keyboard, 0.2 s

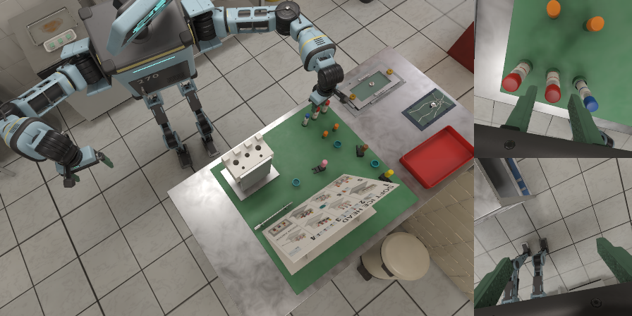R -548 901 328, 0 100 0, -92 0 -40, 110. L 281 1075 663, -1 100 1, -78 0 -62, 42. Base. Camera 1180, -6 93 38, 100 6 0

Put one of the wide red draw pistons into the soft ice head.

L> f18
